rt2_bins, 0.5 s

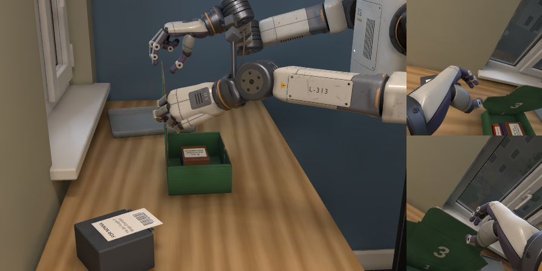R 632 -10 300, 47 1 -88, 88 2 47, 31, tips 15 20 125, 24 67 126, 6 65 126, -10 40 66, -21 39 60. L 607 245 252, 23 -79 -57, -96 -29 0, 34, tips 15 -22 124, 24 -71 126, 6 -71 125, -10 -40 66, -22 -39 59. Base. Camera 620 1270 579, -6 -94 -35, -100 7 0

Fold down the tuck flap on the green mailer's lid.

0 129 128 112 128 128 128 230 128 136 128 128 120 128 128 120 128 128 128 128 128 128 128 128 128 128 128 128 128 166 128 128 128 128 128 128 128 128 128 128 128 128 128 128 128 128 128 128
